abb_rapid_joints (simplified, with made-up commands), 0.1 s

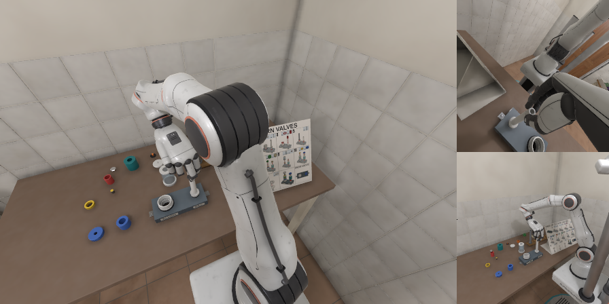R joints -15 21 92 -48 131 134, 474 85 190, 0 -2 -100, -97 -24 0, 12, tips 21 49 177, 34 81 178, 9 84 178, -14 60 80, -31 59 72. Torso joints 519. Base. Camera 16 125 738, 64 -28 -71, -40 -92 0
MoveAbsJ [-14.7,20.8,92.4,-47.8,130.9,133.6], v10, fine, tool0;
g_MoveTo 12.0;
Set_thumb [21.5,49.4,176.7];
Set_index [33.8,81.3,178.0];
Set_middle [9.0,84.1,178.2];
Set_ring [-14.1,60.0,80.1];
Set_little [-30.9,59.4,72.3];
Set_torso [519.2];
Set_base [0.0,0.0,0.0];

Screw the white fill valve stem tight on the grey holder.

MoveAbsJ [-13.1,20.9,92.2,-44.7,130.6,136.5], v150, fine, tool0;
g_MoveTo 12.5;
Set_thumb [21.5,48.4,176.7];
Set_index [33.8,82.3,178.0];
Set_middle [9.0,85.1,178.2];
Set_ring [-14.1,58.8,80.0];
Set_little [-30.4,59.4,72.1];
Set_base [0.0,0.1,0.0];
